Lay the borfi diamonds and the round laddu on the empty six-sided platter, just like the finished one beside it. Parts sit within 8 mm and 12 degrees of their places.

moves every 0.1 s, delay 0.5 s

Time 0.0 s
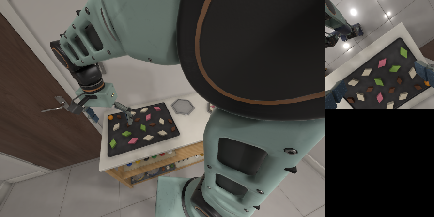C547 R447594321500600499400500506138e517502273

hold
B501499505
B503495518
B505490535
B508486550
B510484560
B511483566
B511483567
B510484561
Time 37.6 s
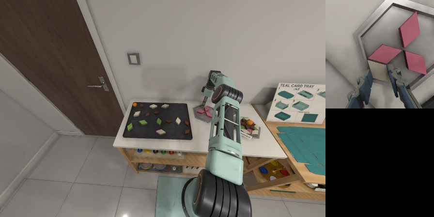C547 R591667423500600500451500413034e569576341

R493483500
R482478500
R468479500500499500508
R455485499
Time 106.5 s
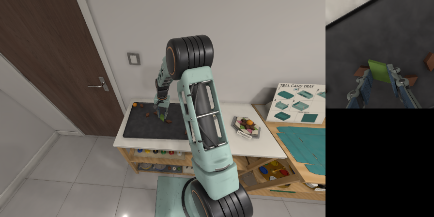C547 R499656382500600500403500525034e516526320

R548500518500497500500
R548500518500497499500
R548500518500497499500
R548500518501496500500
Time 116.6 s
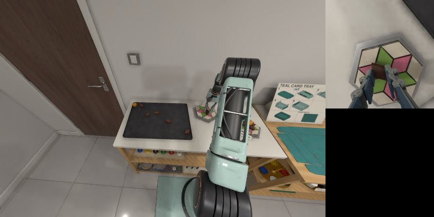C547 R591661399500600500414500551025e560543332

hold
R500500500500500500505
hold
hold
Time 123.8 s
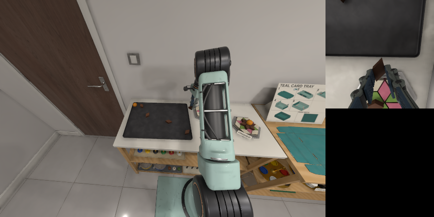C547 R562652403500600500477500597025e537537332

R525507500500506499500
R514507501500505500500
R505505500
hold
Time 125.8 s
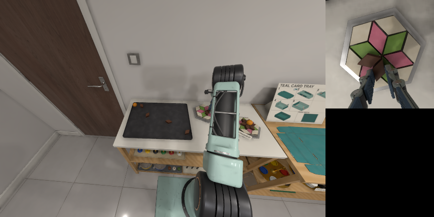C547 R598663402500600500501500600025e557551337

hold
R500497500
R499491500
R494486495500499500500
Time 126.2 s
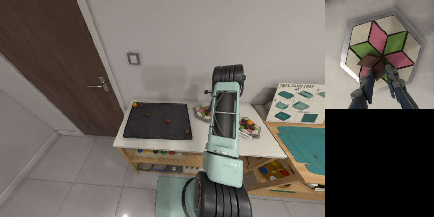C547 R598663402500600500501500600027e557552337

R485483487500498500500
R475484479500497500508
R466490471500496500500
R460495467499496500500
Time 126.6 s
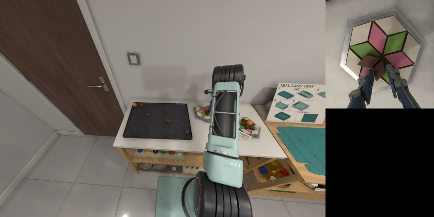C547 R598662402500600500501500600030e557551337

R459498465499496500500
R459499465499496500500
R458500465499496501500
R458500466499497501500
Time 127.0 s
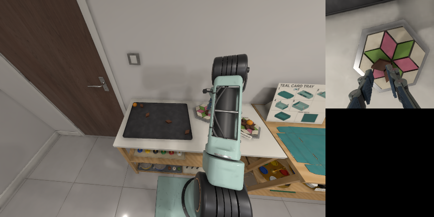C547 R590656396500600501498499600032e552542333

R458500466499497501500
R460501466499496500500
R461503467499496500500
R466505471499496501500
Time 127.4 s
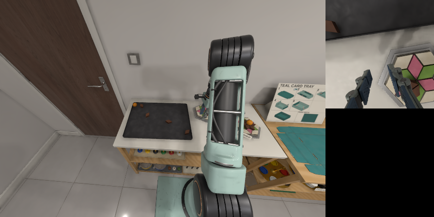C547 R575655383501600501492499600038e542528324

R471508476499496501500
R481511484500497500500
R489511491500497500500
R495508496
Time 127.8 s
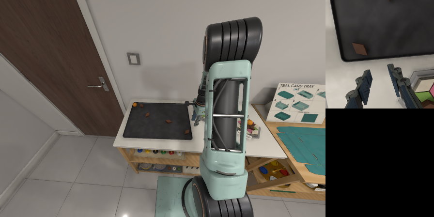C547 R555655366501600500486500599038e534519315

R499504499
hold
hold
hold
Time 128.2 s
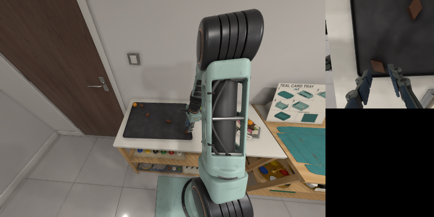C547 R544659357501600501481500598038e529516310

R500505500
R500510500
R500513500
R500513501
R500511500
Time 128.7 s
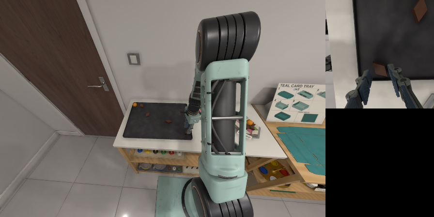C547 R543661356500600500480500598038e529517311

R501507500500499500492
R500504500
R500502500
hold
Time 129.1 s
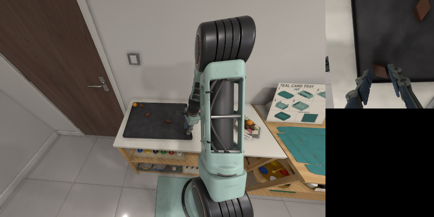C547 R543664356500600500480500598038e530519314

R500500500500500500493
hold
hold
hold
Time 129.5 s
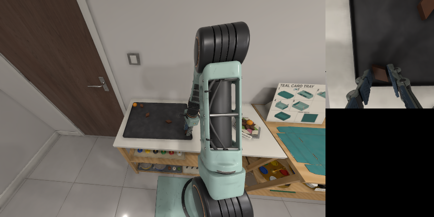C547 R544668356500600500479500598032e530521316

R500500500500500500497
hold
hold
R500494500
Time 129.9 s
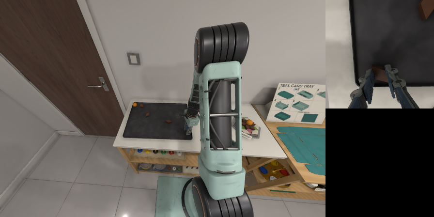C547 R544668356500600500479500598025e530521317

R501485501500501500500
R504474504500502500500
R510468511500503500500
R520471524500504500500
R530479535500505500500
R536489541499505500500
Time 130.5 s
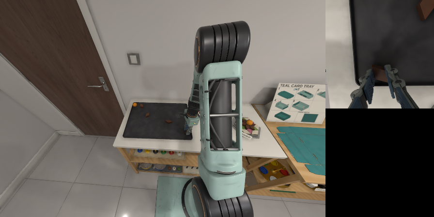C547 R543666356500600500479500598025e530520316

R537496542500504500500
R538499543500504500500
R537500542500504500500
R537501543501504499500
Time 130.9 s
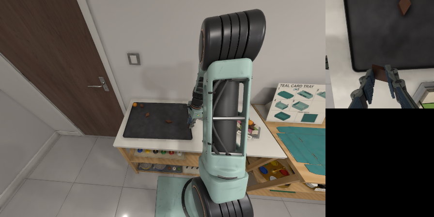C547 R548655362500600500483500599025e531516311

R535502541501505499500
R530504535501505500500
R524506528501504500500
R516507519501503499500
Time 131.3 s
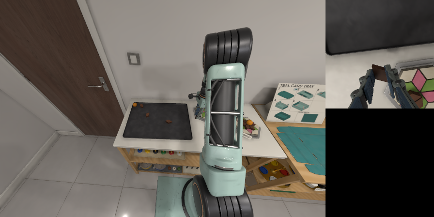C547 R564652380499600499490501599025e537524320

R509507511501503499500
R503505505
hold
R500500500501500500500
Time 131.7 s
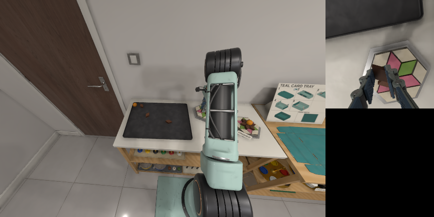C547 R580653398499600499498501600025e544537331

hold
R500500500
R500503500
R501507500
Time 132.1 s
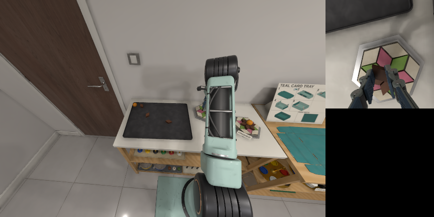C547 R583655402500600499501501600025e547544335

R501511500
R500512500
R500512500
R500510500
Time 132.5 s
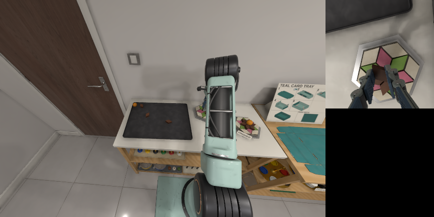C547 R583656403500600500501500600025e547543335

R500508500
R500505500
R500502500
hold
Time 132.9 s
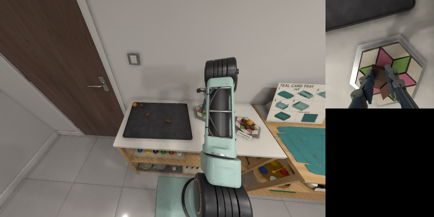C547 R584660402500600500501500600025e548545336

hold
R500500500500499500505
hold
hold
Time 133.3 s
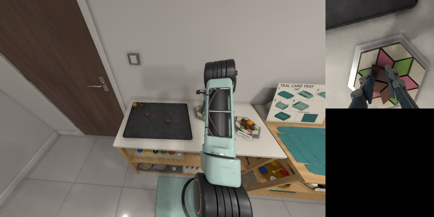C547 R584663402500600500501500600025e548547337

hold
R500497500
R499491500
R492486498500499500500
R480483494500496500500
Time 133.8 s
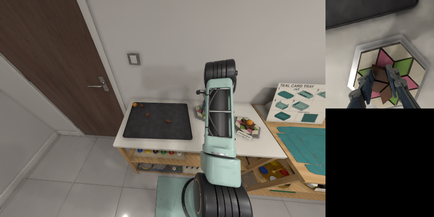C547 R584663402500600500500500600030e548547337

R466485489500494500508
R455490486500493500500
R450495484500493500500
R447498484500492500500
R448500484499492500500
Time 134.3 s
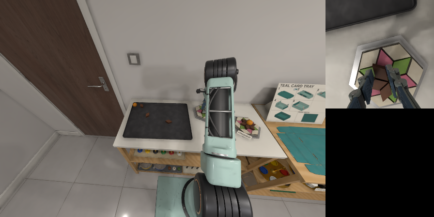C547 R583661402500600500500500600030e547545335

R448500484499493500500
R448500484499493500500
R447500484500493501500
R448501484500493501500
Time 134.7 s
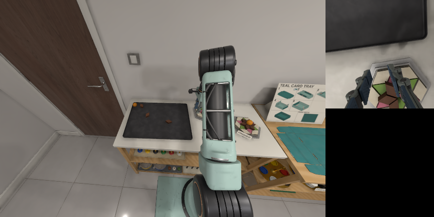C547 R565655396500600501490499599038e538534330

R450503484499493500500
R455505487499493500500
R462508489500493500500
R474510492500493501500
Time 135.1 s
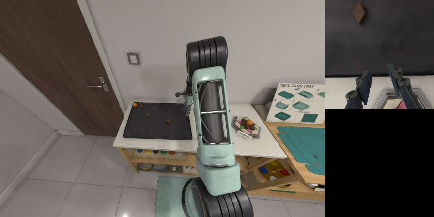C547 R542655389500600500478500598038e526528324

R486511495500494501500
R494509498
R498504500500499500500
hold
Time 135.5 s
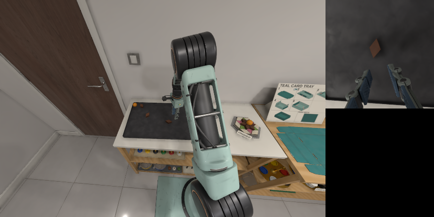C547 R521656383500600500468500595038e517526319

hold
hold
R500505500
R500510500500501500500
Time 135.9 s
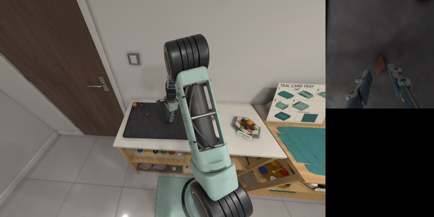C547 R513661380500600500461500592038e514527319

R500513500
R500513500500501500500
R500511500
R500507500500500500492
R500504500
